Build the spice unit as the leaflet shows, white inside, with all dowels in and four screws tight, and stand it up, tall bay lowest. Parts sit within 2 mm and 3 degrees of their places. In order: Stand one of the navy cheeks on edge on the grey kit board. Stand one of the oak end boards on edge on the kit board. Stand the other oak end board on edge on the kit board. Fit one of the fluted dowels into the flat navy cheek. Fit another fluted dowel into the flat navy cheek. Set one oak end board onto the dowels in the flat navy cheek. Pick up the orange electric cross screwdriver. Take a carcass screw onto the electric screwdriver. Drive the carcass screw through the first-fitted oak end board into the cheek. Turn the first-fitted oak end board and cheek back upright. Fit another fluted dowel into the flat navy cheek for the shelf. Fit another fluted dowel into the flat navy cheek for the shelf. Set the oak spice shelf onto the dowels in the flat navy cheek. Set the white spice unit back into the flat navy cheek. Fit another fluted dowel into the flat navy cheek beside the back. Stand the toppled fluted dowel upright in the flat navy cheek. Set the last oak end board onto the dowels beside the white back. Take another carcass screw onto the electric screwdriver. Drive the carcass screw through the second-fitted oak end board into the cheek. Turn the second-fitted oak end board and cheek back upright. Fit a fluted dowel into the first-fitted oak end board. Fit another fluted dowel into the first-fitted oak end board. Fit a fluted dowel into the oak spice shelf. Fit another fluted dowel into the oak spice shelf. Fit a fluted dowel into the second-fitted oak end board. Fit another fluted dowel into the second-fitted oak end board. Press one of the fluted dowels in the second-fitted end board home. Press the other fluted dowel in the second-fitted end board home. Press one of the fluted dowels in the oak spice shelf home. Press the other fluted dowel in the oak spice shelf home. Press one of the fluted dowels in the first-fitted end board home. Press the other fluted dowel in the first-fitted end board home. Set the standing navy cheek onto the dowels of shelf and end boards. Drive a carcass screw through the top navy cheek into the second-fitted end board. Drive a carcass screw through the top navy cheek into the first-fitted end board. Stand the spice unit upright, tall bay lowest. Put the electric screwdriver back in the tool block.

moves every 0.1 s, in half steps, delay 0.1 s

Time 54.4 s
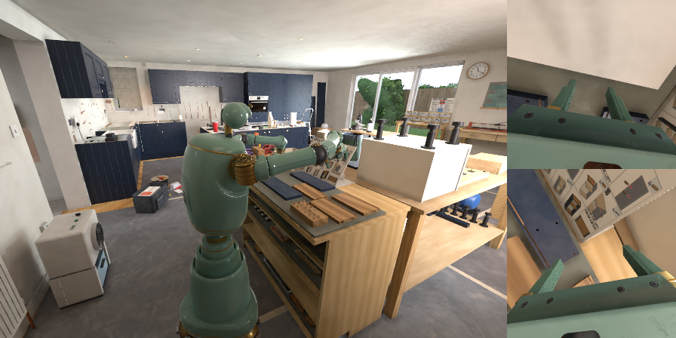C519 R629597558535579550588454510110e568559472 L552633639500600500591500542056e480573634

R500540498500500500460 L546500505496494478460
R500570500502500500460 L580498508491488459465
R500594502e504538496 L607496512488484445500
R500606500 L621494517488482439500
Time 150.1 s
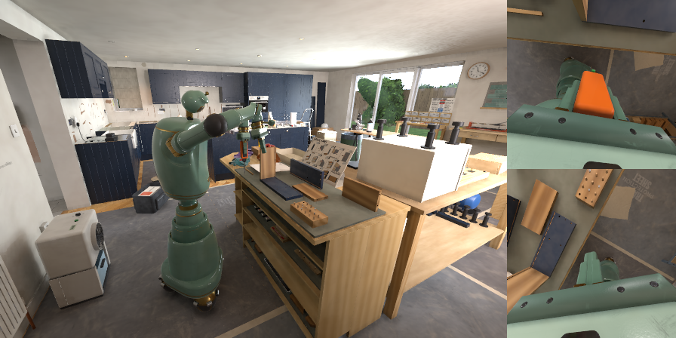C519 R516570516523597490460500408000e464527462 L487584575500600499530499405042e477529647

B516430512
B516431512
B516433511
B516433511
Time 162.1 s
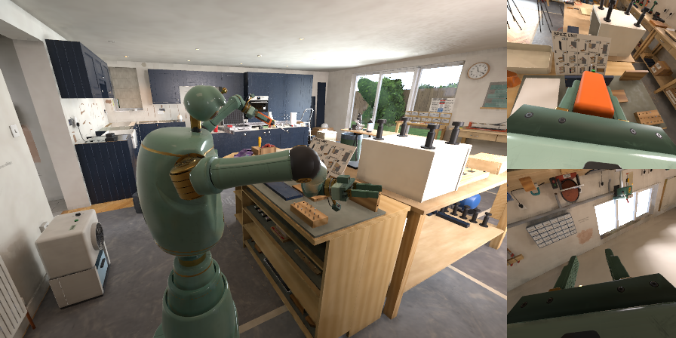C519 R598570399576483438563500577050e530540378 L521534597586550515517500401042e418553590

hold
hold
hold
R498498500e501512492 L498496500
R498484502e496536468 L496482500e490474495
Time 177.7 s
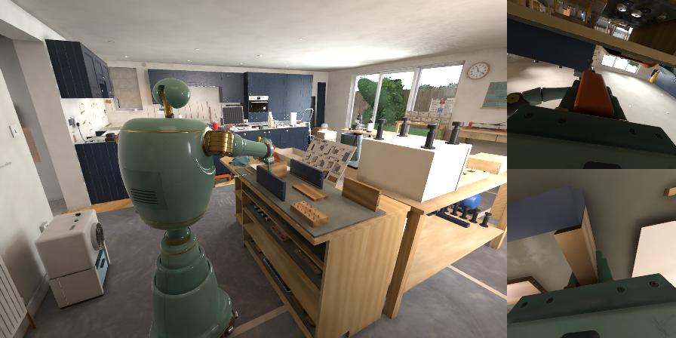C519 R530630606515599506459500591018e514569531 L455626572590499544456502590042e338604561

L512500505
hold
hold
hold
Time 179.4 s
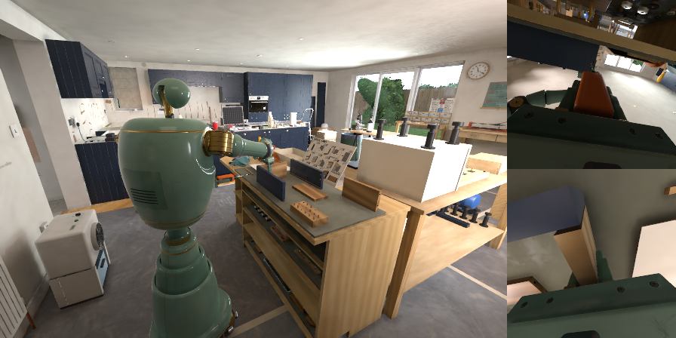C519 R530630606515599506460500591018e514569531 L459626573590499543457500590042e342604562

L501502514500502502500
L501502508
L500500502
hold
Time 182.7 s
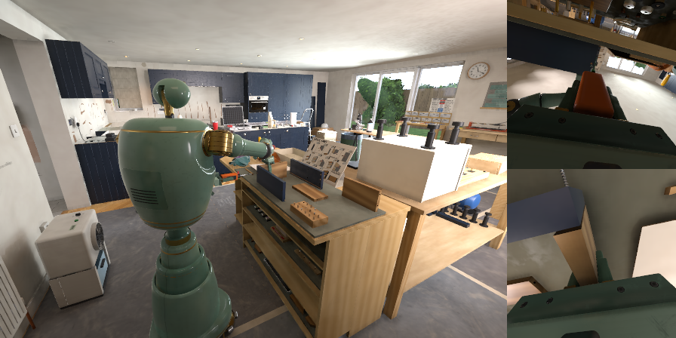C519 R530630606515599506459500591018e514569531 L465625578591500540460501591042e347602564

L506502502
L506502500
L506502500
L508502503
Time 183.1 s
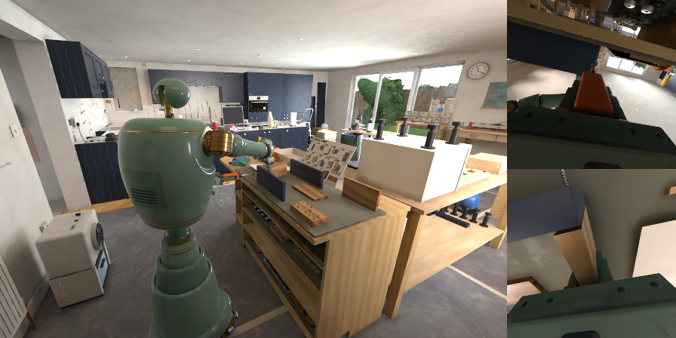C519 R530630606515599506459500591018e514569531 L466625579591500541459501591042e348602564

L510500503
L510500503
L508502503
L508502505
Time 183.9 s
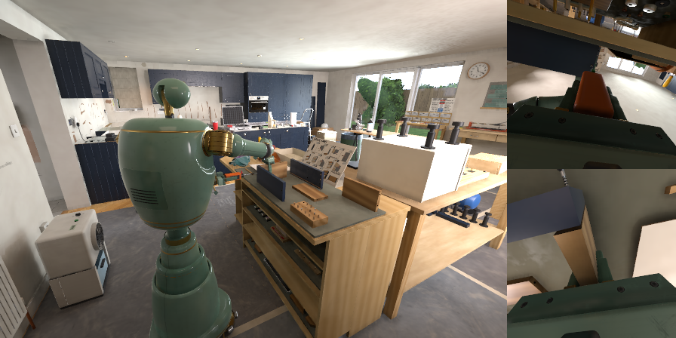C519 R530630606515599506460500592018e514569531 L470625580591501541459501591042e352602564

R498500498 L496500498
hold
R496500498 L498500498
hold
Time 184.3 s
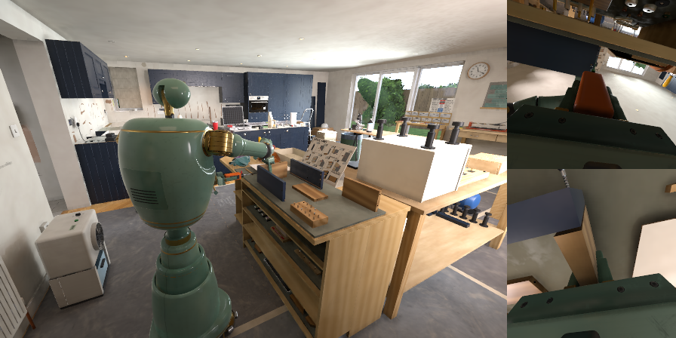C519 R531630606516599507460500592018e514569531 L470625580591500541459501591042e352602564

hold
hold
hold
hold
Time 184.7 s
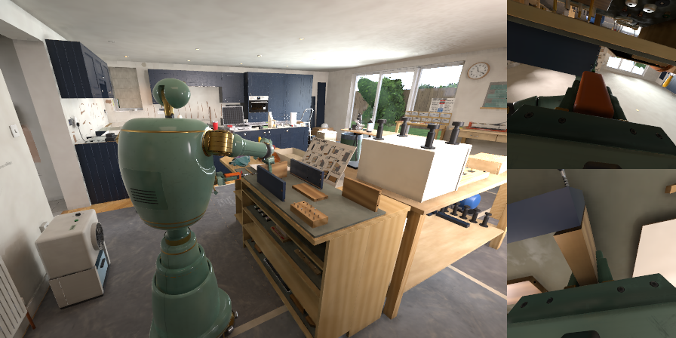C519 R530630606515599506460500591017e514569531 L470625580591501541459501591042e352602564

L504502500
L506502502
L510500505
L512500505
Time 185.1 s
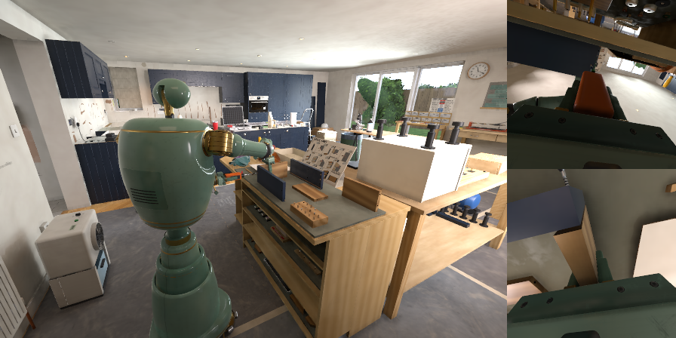C519 R531630606515599506460500592018e514569531 L471625581591500541459501591042e352602564

L512500505
L512500505
L512498505
L514498505
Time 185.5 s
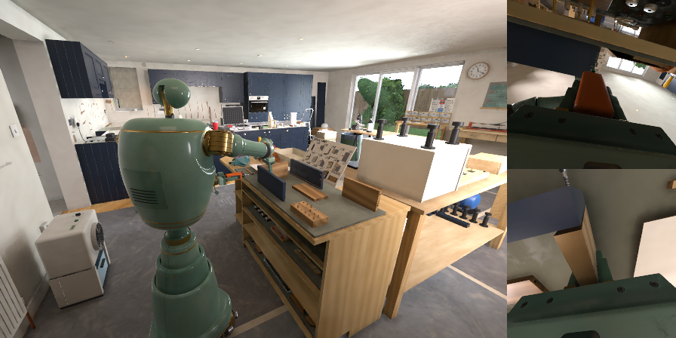C519 R532630606516599506461500592018e514569531 L471626581591500540460501591042e353602564

hold
L514500505
L514500505
L516500505
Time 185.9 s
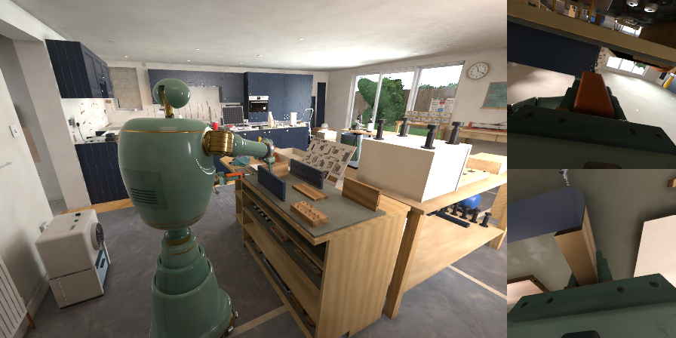C519 R532630606516599506461500592018e514569531 L472626581591500540460501591042e354602564

R486502499
L514498507
L514498507
L514500507
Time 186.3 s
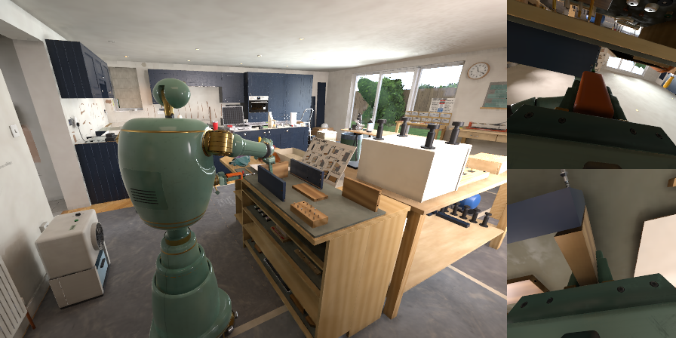C519 R532630606516599506461500592018e514569531 L473626581591500540460501591042e354602564

hold
L516500505
hold
L514500507
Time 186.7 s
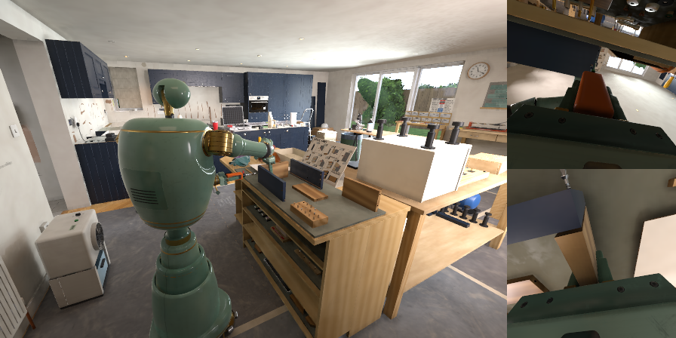C519 R532630606516599506461500592018e514569531 L473626581591500541459501591042e355602564

hold
hold
hold
hold
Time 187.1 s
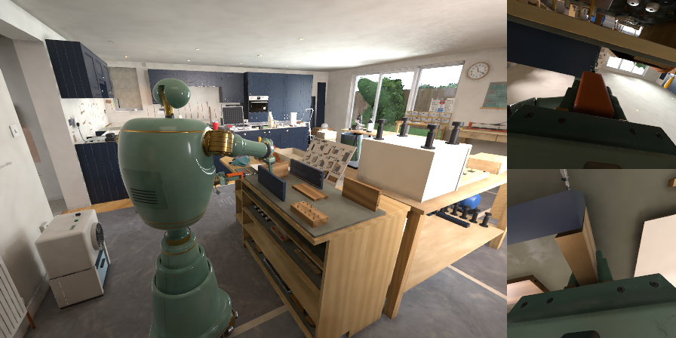C519 R532630606516599506461500592018e514569531 L473626582592500540460502591042e355602564

hold
L512500505
hold
L514500505
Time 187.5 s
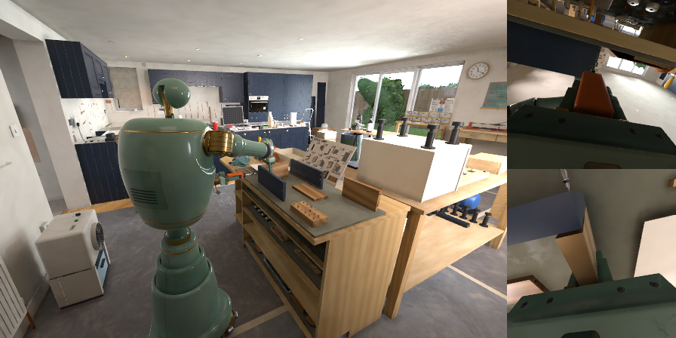C519 R532630606516599506461500592018e514569531 L473626582591500540460502591042e355602564

L514500507
L516500507
hold
hold
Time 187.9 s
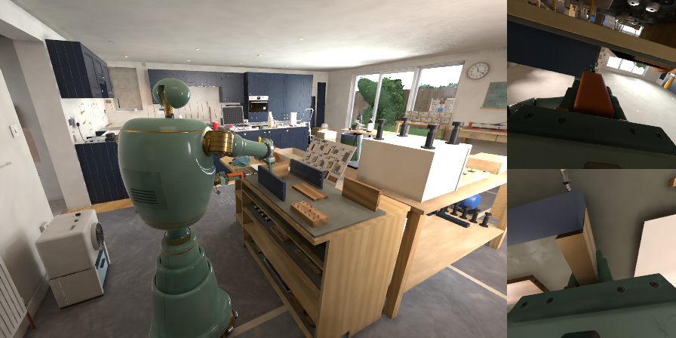C519 R532630606516599506461500592018e514569531 L474626582591500540460502591042e355602564

hold
L514500507
L516500507
hold
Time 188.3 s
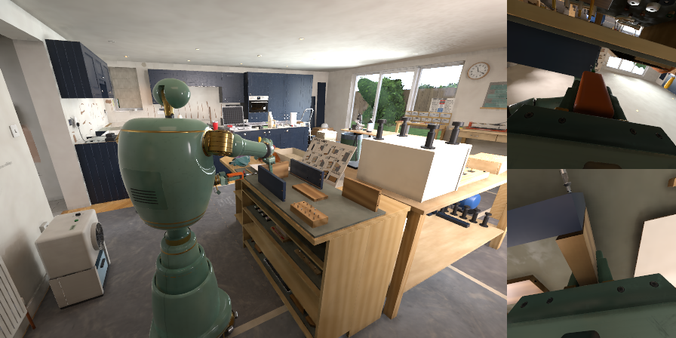C519 R532630606516599506461500592018e514569531 L474626582592500540460502592042e356602564

hold
hold
L516500507
hold
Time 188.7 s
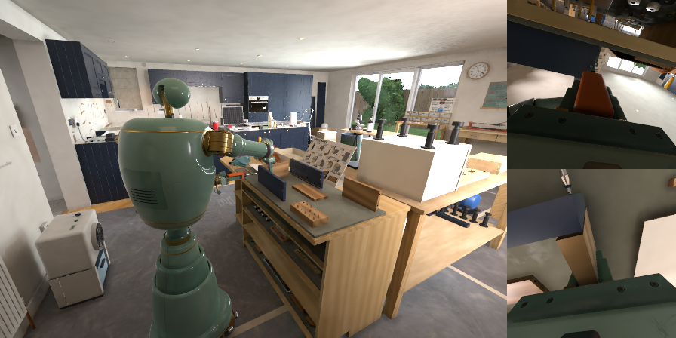C519 R532630606516599506461500592018e514569531 L474626582592500540460502591042e356602564

hold
hold
hold
L516498507
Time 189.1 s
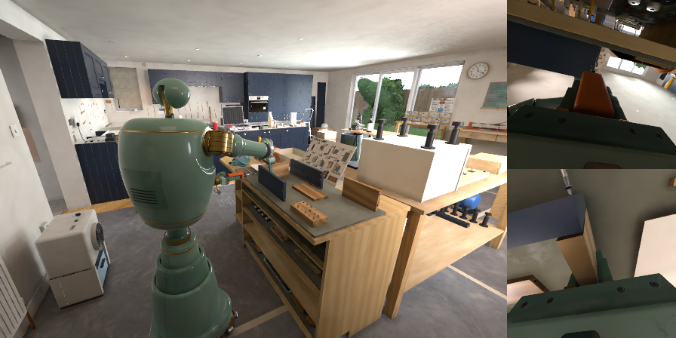C519 R532630606516598506461500592018e514569531 L475626582592500540460502592042e356602564

hold
hold
hold
L514500507
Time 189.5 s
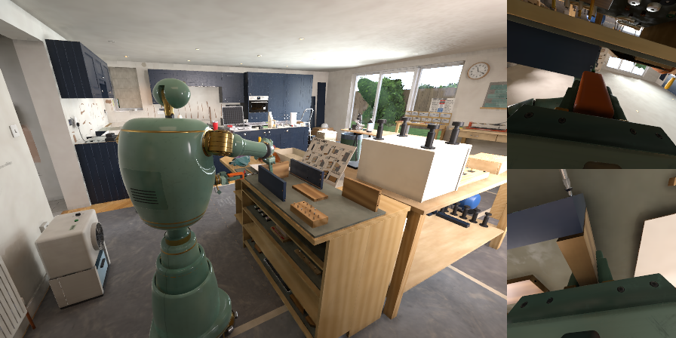C519 R532630606516598506461500592018e514569531 L475626583592500540460502592042e357602564

hold
L516500505
hold
L514500507
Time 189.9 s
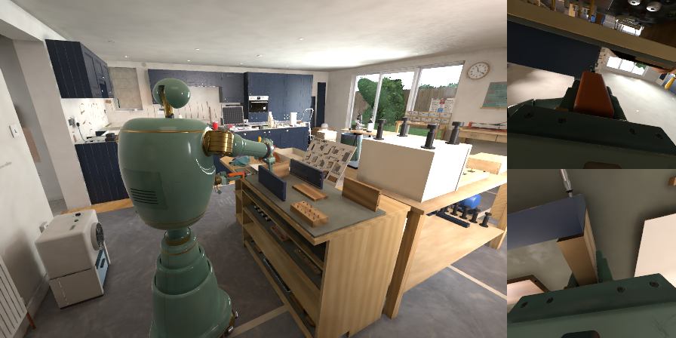C519 R532630606516598506461500592018e514569531 L475626583591500541459502591042e357602564

L514500507
hold
L516500507
hold
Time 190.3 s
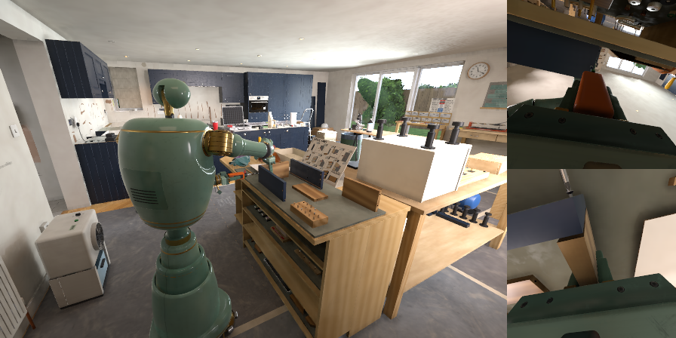C519 R532630606516599506461500592018e514569531 L476626583592500540460502591042e357602564

hold
hold
hold
hold
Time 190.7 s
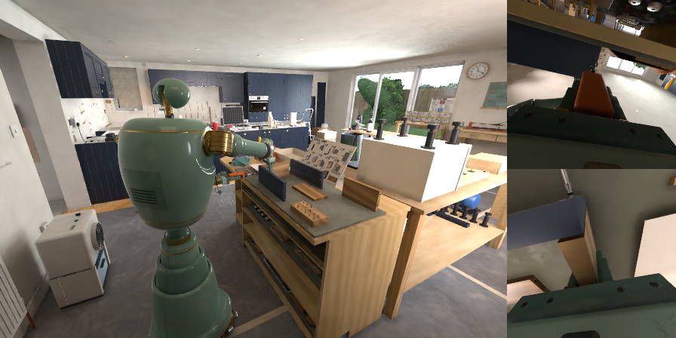C519 R532630606516598506461500592018e514569531 L476626583592500540460502591042e358602564

L516500507
hold
hold
hold
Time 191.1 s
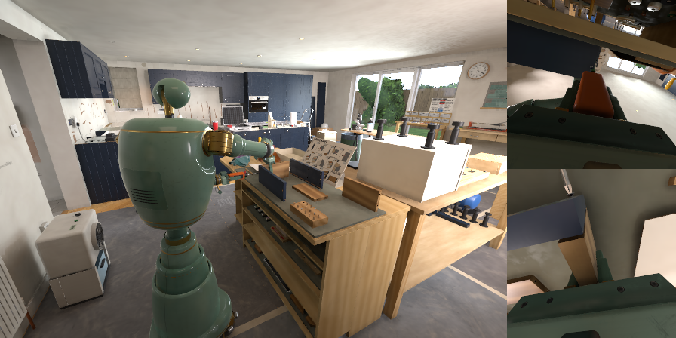C519 R532630606516598506461500592018e514569531 L476626583592500540460502592042e358602564

hold
hold
L516500507
hold
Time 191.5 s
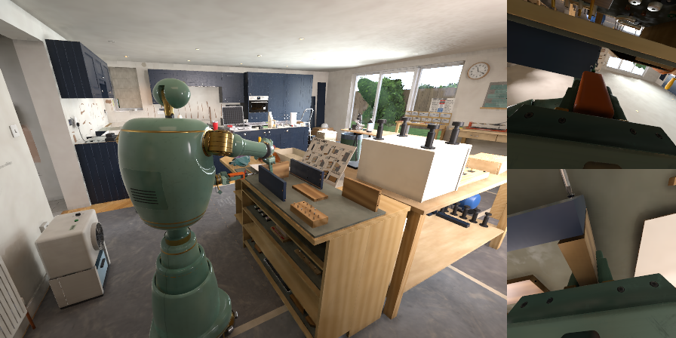C519 R532630606516598506461500592018e514569531 L476626583592500540460502591042e358602564

hold
hold
hold
hold
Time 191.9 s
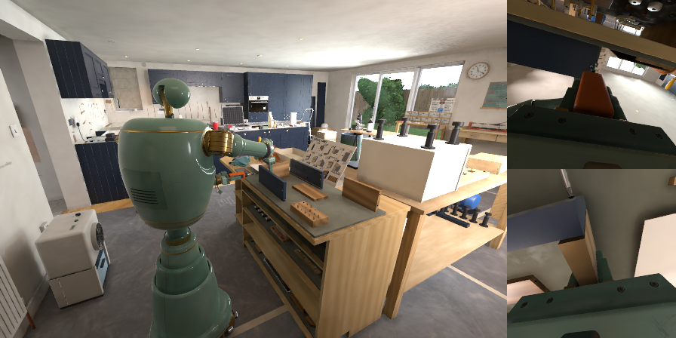C519 R532630606516598506461500592018e514569531 L477626583592500540460502592042e358602564

L516500507
hold
hold
hold
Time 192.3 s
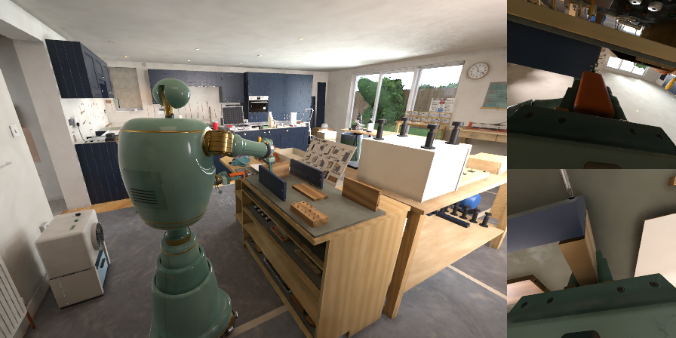C519 R532630606516599506461500592018e514568532 L477626583592500540460502592042e358602564

hold
L516500507
hold
hold
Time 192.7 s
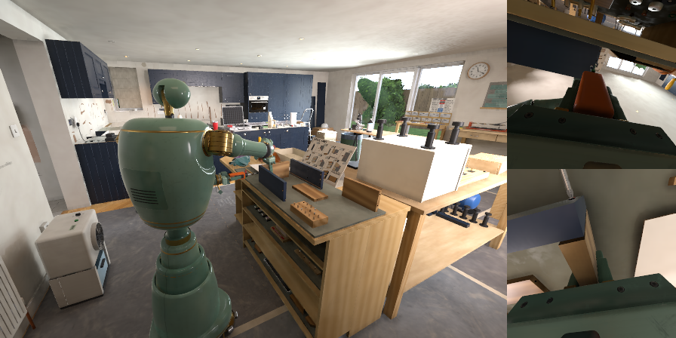C519 R532630606516599506461500592018e514569531 L477626583592500540460502592042e359602564

hold
hold
L516500507
hold
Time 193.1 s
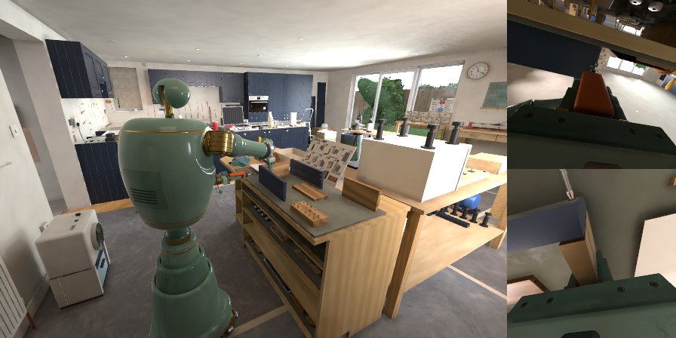C519 R532630606516598506462500592018e514569531 L477626583592500540460502592042e359602564

hold
hold
hold
L516500507
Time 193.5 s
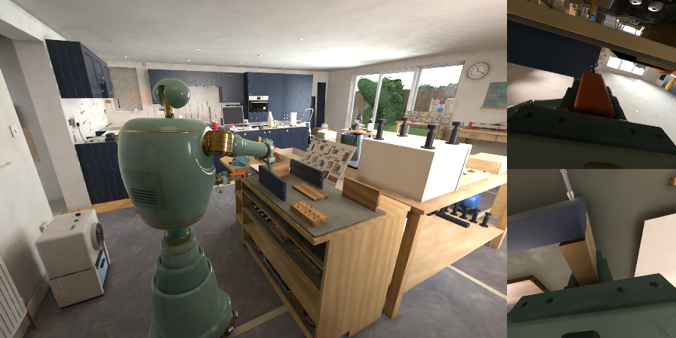C519 R532630606516598506462500592018e514569531 L477626584592500540460502592042e359602564

hold
hold
hold
hold
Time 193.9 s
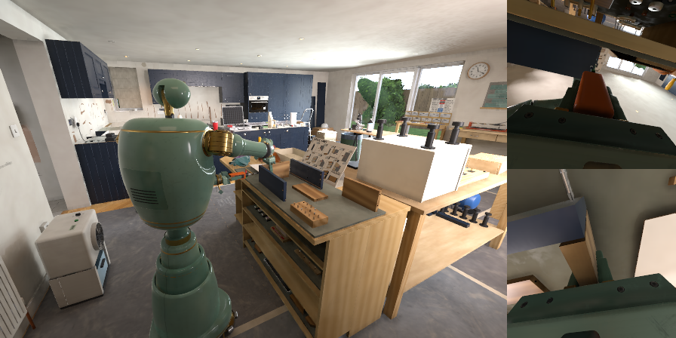C519 R532630606516599506461500592017e514568532 L477626584592499540460502592042e359602564

L516500507
hold
hold
hold
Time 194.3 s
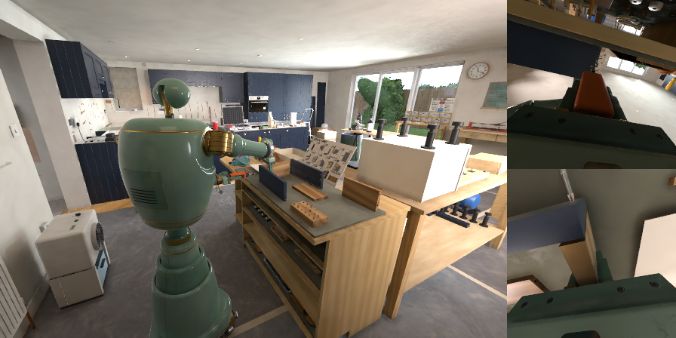C519 R532630606516599506461500592018e514568532 L478626584592500540460502592042e359602564

L516500507
hold
hold
hold
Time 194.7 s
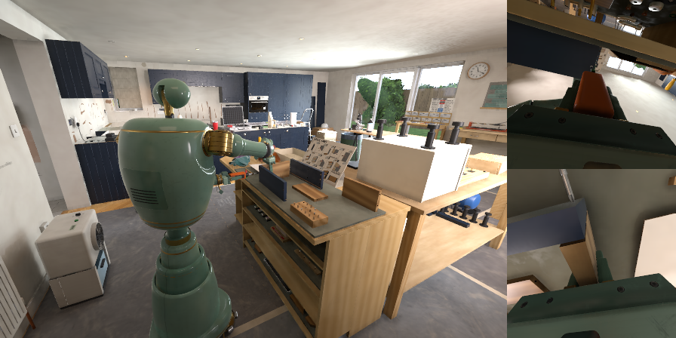C519 R532630606516599506462500592018e514568532 L478626584592500540460503591042e360602564

hold
hold
L516500507
hold
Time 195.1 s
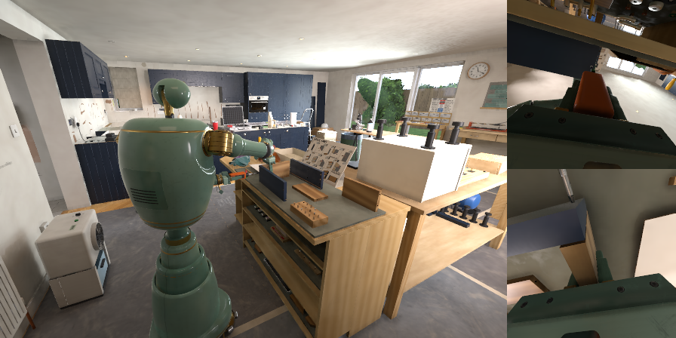C519 R532630606516599506462500592018e514569532 L478626584592500540460502592042e360602564

hold
hold
hold
hold
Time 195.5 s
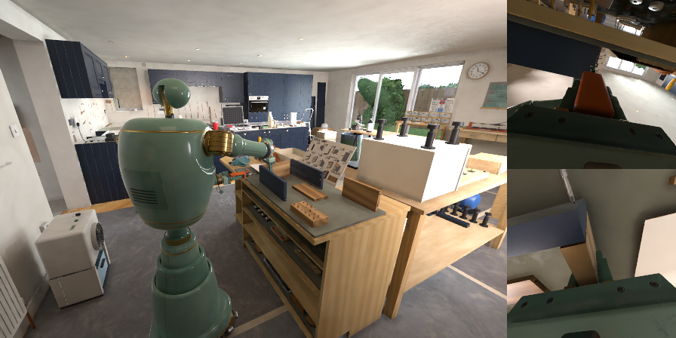C519 R532630606516598506462500592018e514569531 L478626584592500540460502592042e360602564

hold
hold
hold
hold
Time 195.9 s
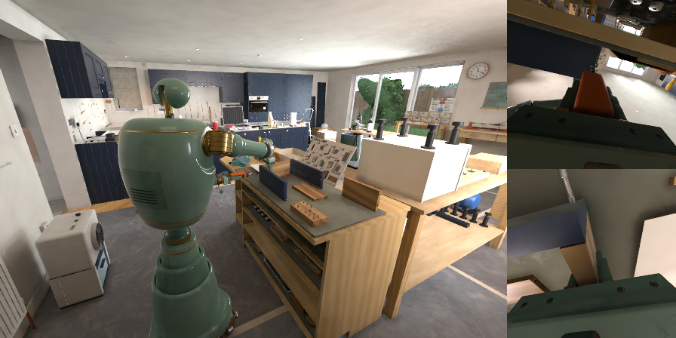C519 R532630606516598506461500592018e514569531 L478626584592500540460502591042e360602564

L516500507
hold
hold
hold
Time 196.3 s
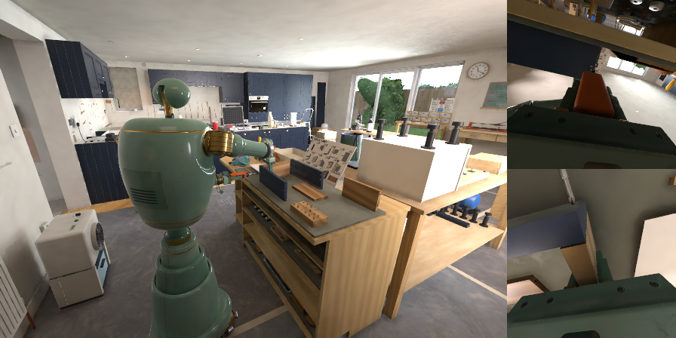C519 R532630606516598506461500592018e514568532 L478626584592500540460502592042e360602564

hold
hold
L516500507
hold
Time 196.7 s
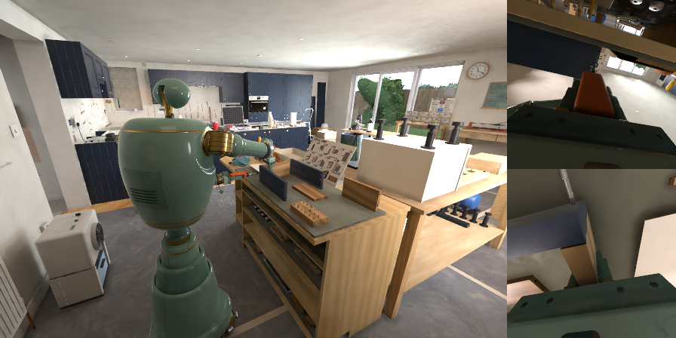C519 R532630606516598506461500592018e514569531 L479626584592500540460503592042e360602564

hold
hold
hold
hold
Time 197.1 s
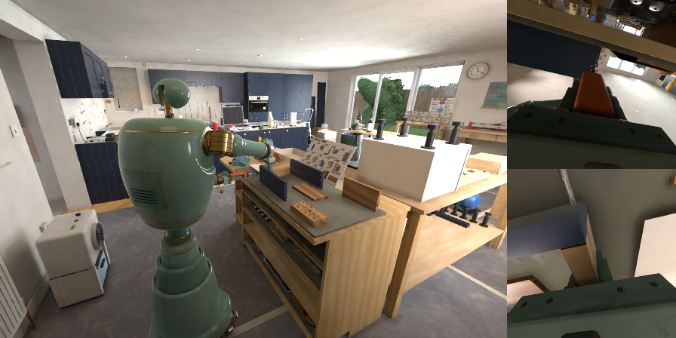C519 R532630606516598506462500592018e514569531 L479626584592500540460503592042e360602564

L516500507
hold
hold
hold
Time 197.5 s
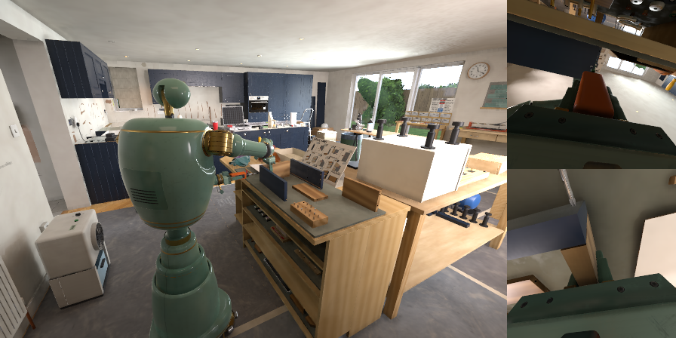C519 R533630606516598506462500592018e514569531 L479626584592500540460503592042e361602564

hold
hold
hold
hold
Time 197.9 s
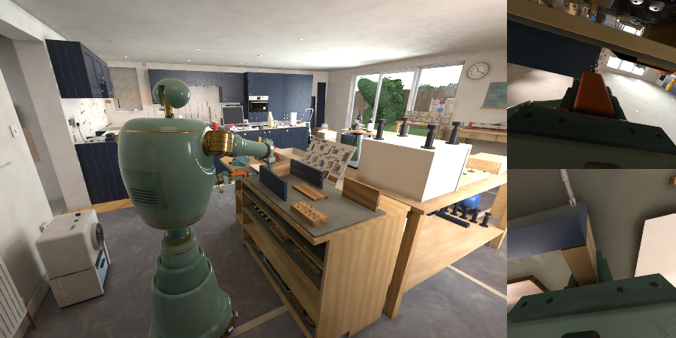C519 R532630606516598506462500592018e514569532 L479626584592500540460503592042e361602564

hold
hold
hold
hold
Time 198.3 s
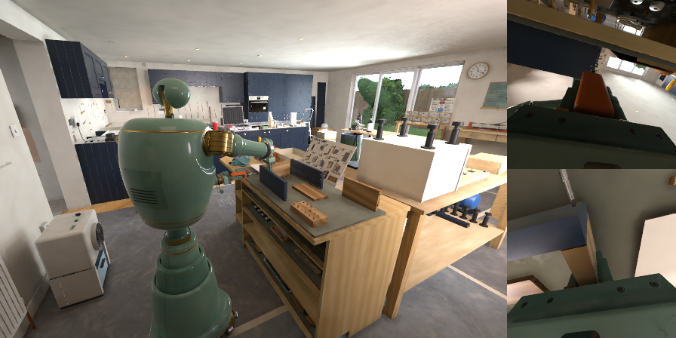C519 R532630606516599506462500592018e514569531 L479626584592500540460503592042e361602564

hold
hold
L516498507
hold
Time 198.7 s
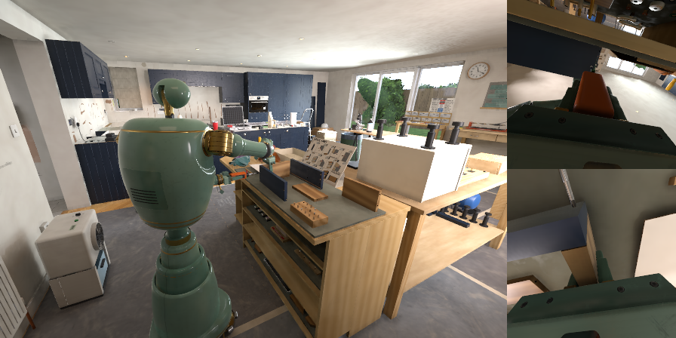C519 R532630606516598506462500592018e514569531 L479626584592500540460502592042e361602564

hold
hold
hold
hold
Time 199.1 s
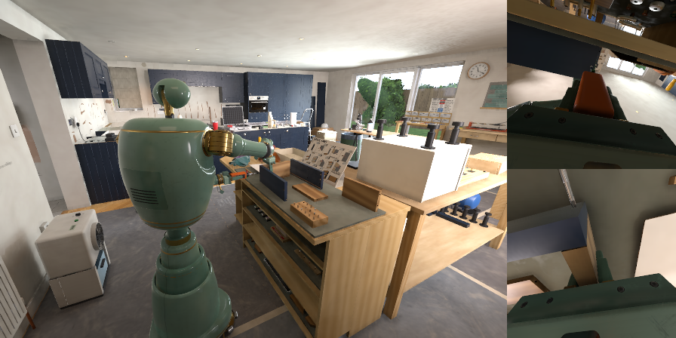C519 R532630606516598506462500592018e514569532 L479626584592500540460503592042e361601564

L516500507
hold
hold
hold
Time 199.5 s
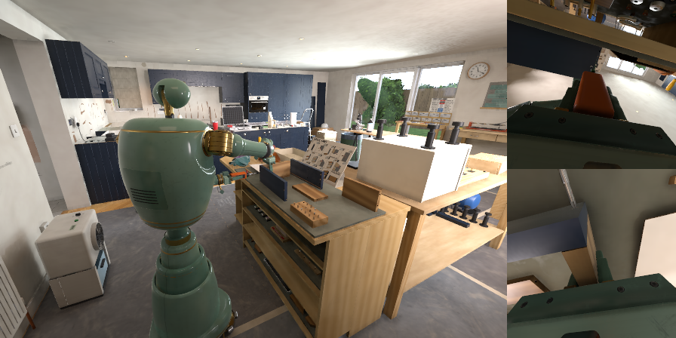C519 R532630606516599506462500593018e514569532 L479626584592500540460503592042e361602564

hold
hold
hold
hold
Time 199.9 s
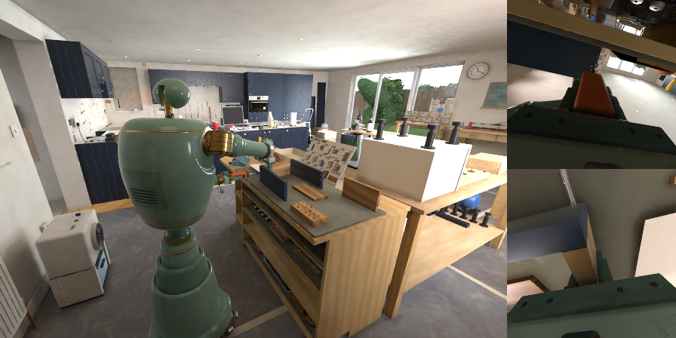C519 R532630606516599506462500592018e514569532 L479626584592500540460502592042e361602564

hold
hold
hold
hold
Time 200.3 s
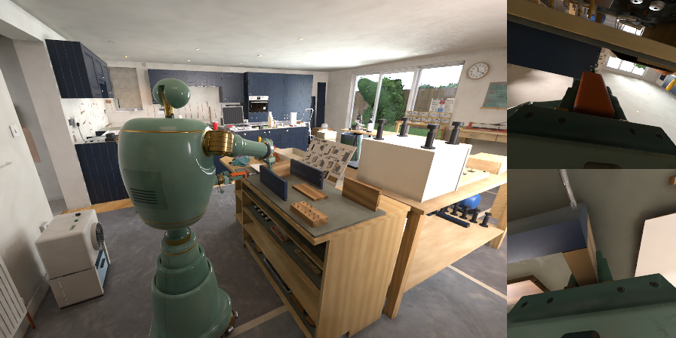C519 R532630606516599506462500592018e514569532 L479626585592500540460502592042e361601564

hold
hold
hold
hold
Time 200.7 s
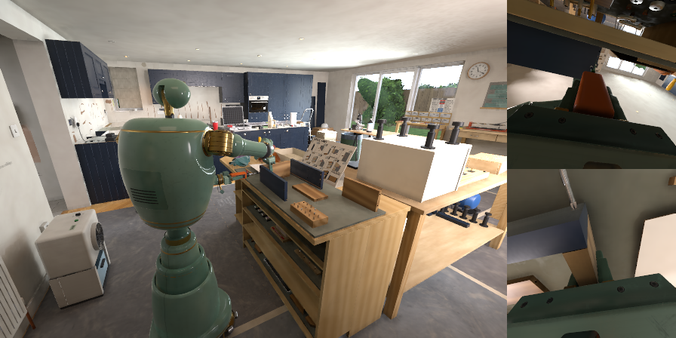C519 R532630606516599506462500592018e514569532 L479626585592500540460502592042e361601564

hold
hold
hold
hold
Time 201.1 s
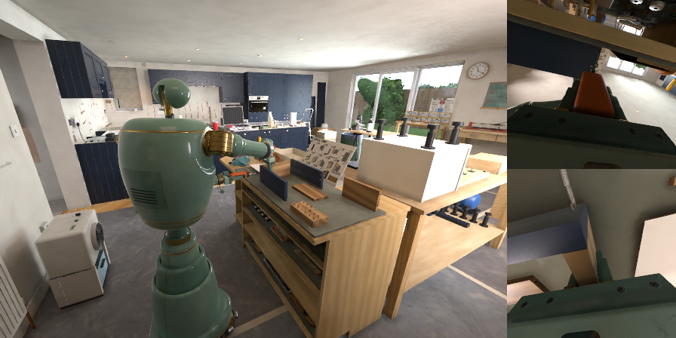C519 R532630606516599506462500592018e514569532 L480626585592500540460502592042e361601564

hold
hold
hold
hold
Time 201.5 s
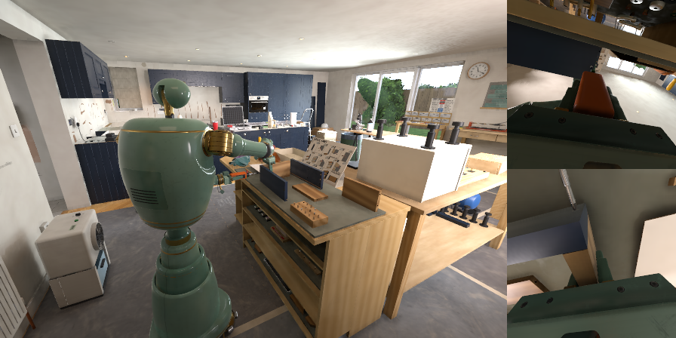C519 R532630606516599506462500592018e514569532 L480626585592500540460502592042e361601564

hold
hold
hold
hold
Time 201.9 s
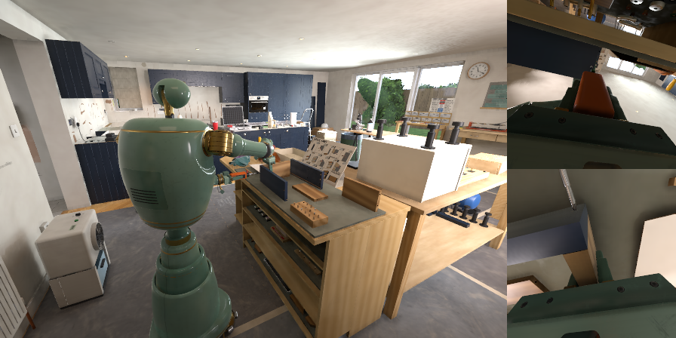C519 R532630606516599506462500592018e514569532 L480626585592500540460502592042e361601564

hold
hold
L514498505
L516498505
